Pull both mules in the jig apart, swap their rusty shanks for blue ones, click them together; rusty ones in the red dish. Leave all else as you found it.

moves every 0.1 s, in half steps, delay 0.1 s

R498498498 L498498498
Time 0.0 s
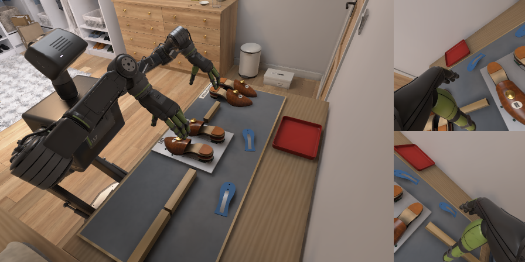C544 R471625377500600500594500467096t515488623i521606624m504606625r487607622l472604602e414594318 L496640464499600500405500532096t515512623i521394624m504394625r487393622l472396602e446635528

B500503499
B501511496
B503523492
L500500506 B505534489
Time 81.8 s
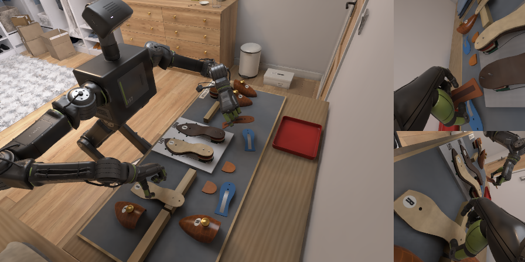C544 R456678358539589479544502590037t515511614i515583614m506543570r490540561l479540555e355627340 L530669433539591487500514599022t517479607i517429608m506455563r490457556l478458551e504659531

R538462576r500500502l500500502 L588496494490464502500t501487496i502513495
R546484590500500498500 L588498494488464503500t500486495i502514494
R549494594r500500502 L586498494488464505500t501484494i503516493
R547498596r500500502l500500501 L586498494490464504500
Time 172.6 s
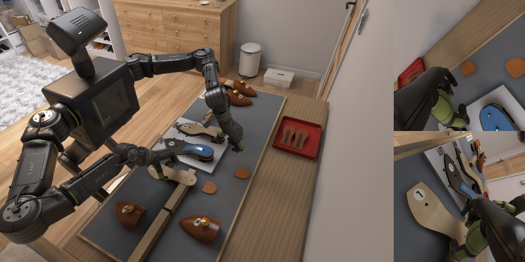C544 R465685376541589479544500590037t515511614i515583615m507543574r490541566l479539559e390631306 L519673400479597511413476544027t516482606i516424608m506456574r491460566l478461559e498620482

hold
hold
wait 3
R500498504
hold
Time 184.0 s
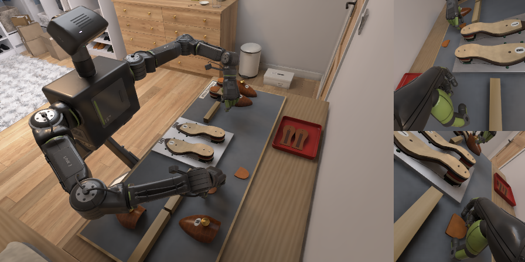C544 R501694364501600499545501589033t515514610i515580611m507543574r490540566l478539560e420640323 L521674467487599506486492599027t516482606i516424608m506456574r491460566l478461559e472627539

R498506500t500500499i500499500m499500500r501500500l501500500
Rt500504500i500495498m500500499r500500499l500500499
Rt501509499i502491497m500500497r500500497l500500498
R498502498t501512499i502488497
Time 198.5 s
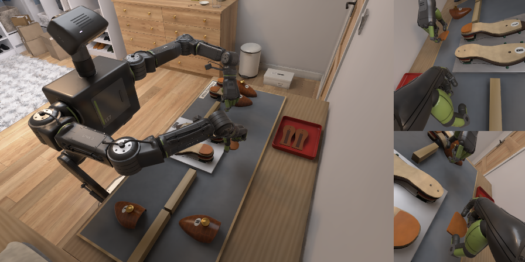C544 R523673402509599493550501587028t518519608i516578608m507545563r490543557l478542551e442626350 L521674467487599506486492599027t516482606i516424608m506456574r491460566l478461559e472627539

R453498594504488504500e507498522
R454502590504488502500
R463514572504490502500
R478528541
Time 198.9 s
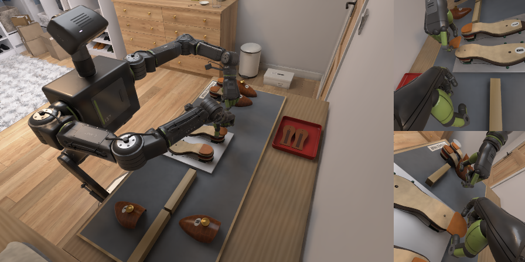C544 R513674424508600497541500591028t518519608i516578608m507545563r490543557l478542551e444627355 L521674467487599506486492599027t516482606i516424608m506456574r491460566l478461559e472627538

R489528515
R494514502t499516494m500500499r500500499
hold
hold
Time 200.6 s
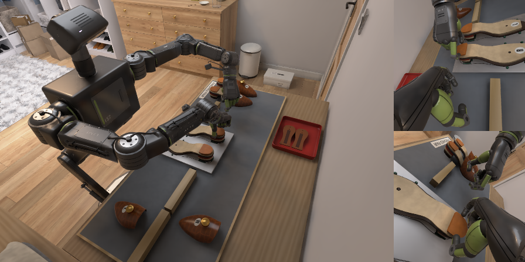C544 R512679425509599493544502590028t516519608i516578608m507545563r490543556l478542551e444628355 L521673467487599506486492599027t516482606i516424608m506456574r491460566l478461559e472627538

hold
hold
Lt504498502i500497501m500500502
Lt526485504i500482507m500501515r499501505l501500501
Lt545465497i503458505m498472545r498491534l500501513
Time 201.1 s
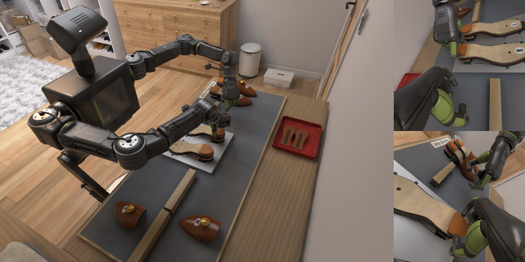C544 R512679425510599493544502590028t516519607i516578608m507545563r490543556l478542551e444628355 L521673467487599506486492599026t524479609i516419611m506457578r490460567l479461559e473627538

Lt547447483i505443491m497419544r493450554l492479540
Lt525438469i509458487m499398515r493406533l481437538
Lt496444468i508478487m501422487r494405497l480418511
Lt487466479i506490491m501467482l486440489
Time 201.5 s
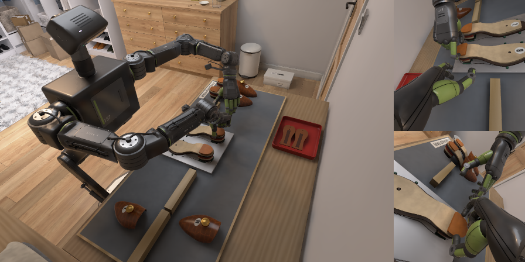C544 R512679425510599493544502590028t516519607i516578608m507545563r490543556l478542551e444628355 L521674467487599507486492599039t572421588i523364604m504369620r483392620l466423605e473627538

Lt492489493i501498499m500493494l497481490
Lt496506506i494522518m499521512r500504503l499498497
Lt493521513i491554529m499568514r502544521l502519510
Lt481535513i492580522m501596482r505589504l512558506
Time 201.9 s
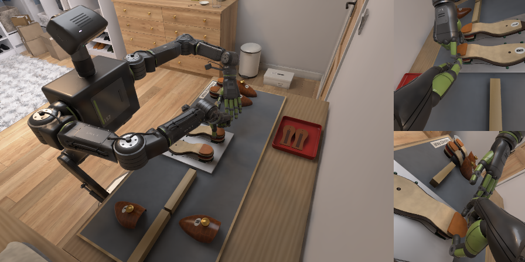C544 R512679425510599493544502590028t516519607i516578608m507545563r490543556l478542551e444628355 L521673467487599506486492599010t558406582i520382618m503380623r483370610l459387594e473627538

Lt470544502i497566508m503577454r507589465l518573481
Lt471536493i501540498m502535454r506556450l514555462
Lt480524495i501513498l510521465
Li500502499m500501493
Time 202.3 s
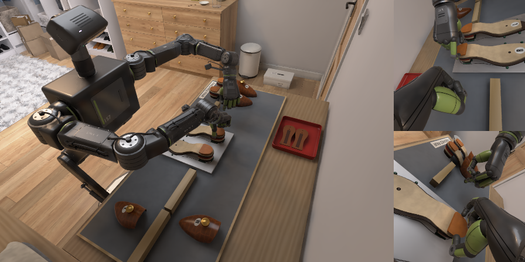C544 R512679425510599493544502590028t516519607i516578608m507545563r490543556l478542551e444628355 L521673467487599506486492599000t526452583i517446626m506456576r490460573l477461567e472627538

Lt496502498i500503499r500500494l501501494
R498498500500500500500 Lt498502499i500504499l500500496
Lt499501499l500499497
Lt499501499r500500499
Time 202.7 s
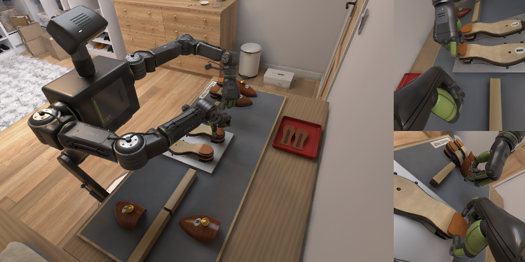C544 R513679425510599493544502590027t516519608i516578608m507545563r490543556l478542551e444628355 L521674467487599506486492599000t522455582i517451625m506457574r490460567l478462560e472627538

Li500501500
hold
Rt500511496i501487496
Rt500503499i500496499
Rt500499500i500501502
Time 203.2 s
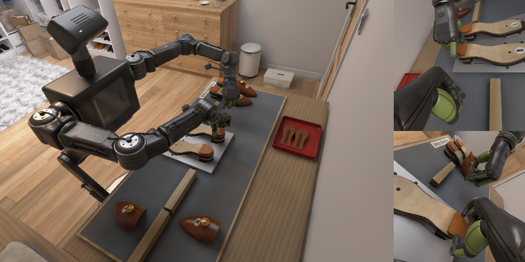C544 R512679425510599493544502590028t516519607i516578608m507545563r490543556l478542551e444628355 L521673467487599506486492599000t521456581i517453624m506457574r490460567l478461560e472627538

Rt500498500i500502503
Rt500499501
hold
R498498498
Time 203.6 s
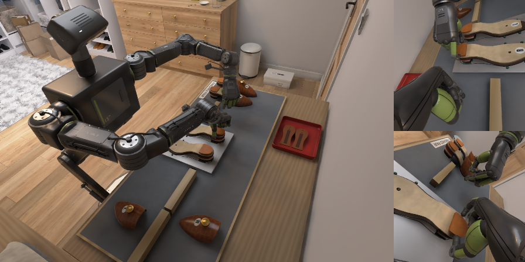C544 R512679425510599493544502590030t516517608i516580611m507545563r490543556l478542551e444628355 L521674467487599506486492599000t521456581i517453624m506457574r490460567l478461560e472627538

Ri500498498
R498494498t500498501m500500501r500500501 L496496498500502500500
R496482498l500500501 L496486490498506498500
R496470490m500499504r500499502 L493478476498510498500
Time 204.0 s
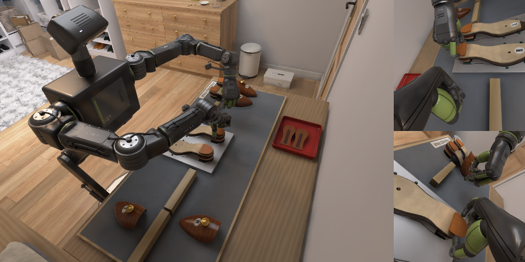C544 R512678425510599493544502590030t516516609i516578609m507545563r490543557l478542551e444627355 L521673466488599506488492599000t521456581i517453624m506457574r490460567l478461560e473627538

R490466468500500502500i500501500m500499505r500500503l500499501 L488482453496520496500
R487470443m500499507r500500504l501497503 L485492433496528494500
R482482419500500502500t500499499m500500506r500499503l501499503 L482498425496532494500
R479492403502500502500m500500505r500499502l501498504e467498432 L482498425496534494500
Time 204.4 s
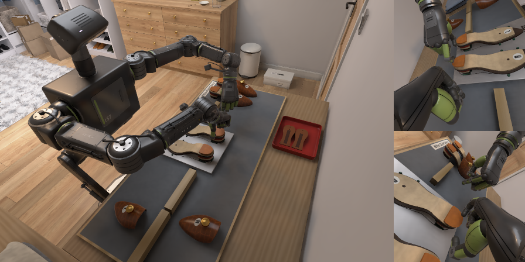C544 R511673417509599493544503590031t516515609i516579609m507544569r490542560l478540554e442626350 L519671456492600505503495600000t521456581i517453624m506457574r490460567l478461560e477627534

R477498397502500504500m500500503r500500502l500500505 L482496427494534494500
R479496399m500500502r500500502 L482496427494534494500
R479496401502500504500r500500502l500500502 L484498427494534494500e537502442
R479496399r500500502l501500501 L484498429494532494500
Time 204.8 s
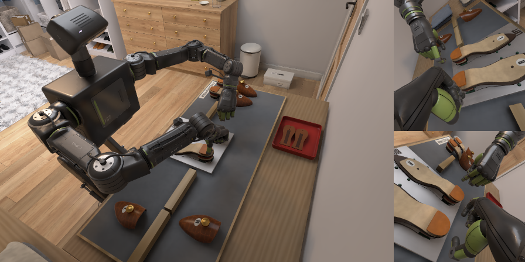C544 R506672392506600495544502590031t516515608i516579609m507544574r490541563l478539559e431627332 L516671437497600502532499595000t521456581i517453624m506457574r490460567l478461560e487629520

R477498399502500504500r500500502 L485496441494528494500
R477498399e460502458 L488498457496520496500
R479496399500500504500r500499501 L493498476498510498500
R479496401500500504500r500499501
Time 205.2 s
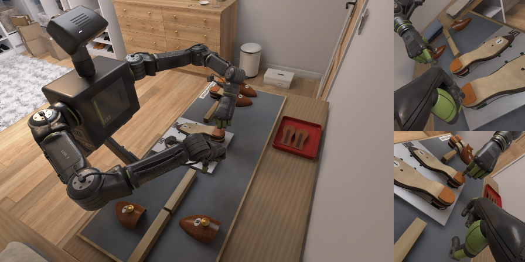C544 R501672373505600496544502590031t516515608i516579609m507544574r490541565l479539559e424628325 L514671428500600500545500589000t521456581i517453624m506457574r490460567l478461560e491629513

R479498401
R479498399502500502500
R477498399502500504500e471500479
R479496399e481494485
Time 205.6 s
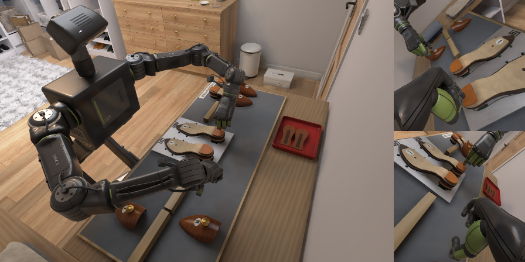C544 R496672349502600498544501590031t516515608i516579609m507544574r490540566l479539559e414629317 L514671427500600499546500589000t521456581i517453624m506457574r490460567l478461560e491629512

R479496401500500504500e488496491
R479496407e494500494
R482500427500500502500e496496496
R490498452e500496500
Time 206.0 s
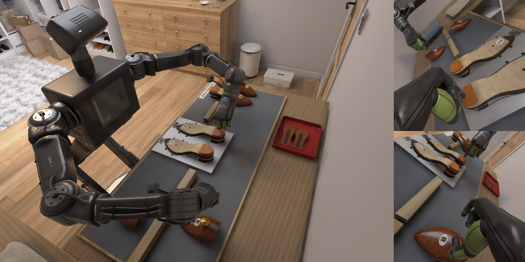C544 R493671331500600498544501590031t516515608i516579609m507544574r490540566l479539559e412629315 L514671427500600499546500589000t521456581i517453624m506457574r490460567l478461560e491629512

R495496476500500500500
hold
hold
R498498502
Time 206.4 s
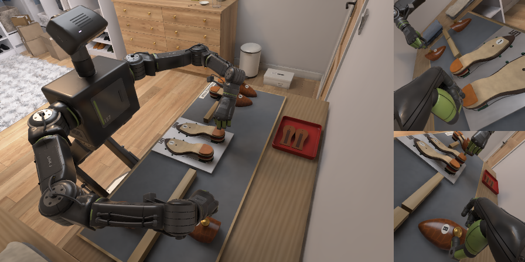C544 R492671327500600499544501590031t516515608i516579609m507544574r490540566l479539559e411629315 L514671427500600499546500589000t521456581i517453624m506457574r490460567l478461560e491629512

hold
hold
R498498502
L498498502
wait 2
L498496498
